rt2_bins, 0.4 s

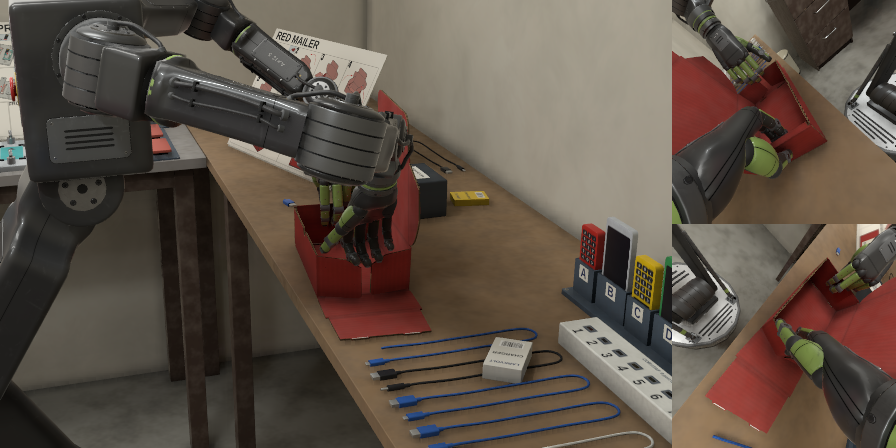R 406 -137 868, 5 -33 -94, 1 94 -33, 0, tips 64 96 79, 23 80 105, 5 84 111, -13 78 106, -32 68 91. L 425 146 850, 0 -3 -100, 8 100 -3, 2, tips 15 -39 121, 22 -56 123, 5 -57 122, -10 -43 56, -22 -42 51. Base. Camera -49 -1481 1471, 27 90 -35, 96 -29 -1

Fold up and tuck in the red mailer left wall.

0 128 128 128 128 128 128 255 128 128 128 128 128 128 128 128 128 128 128 128 128 128 128 128 128 124 119 129 128 254 128 128 128 128 128 128 128 128 128 128 128 128 128 128 128 128 128 128
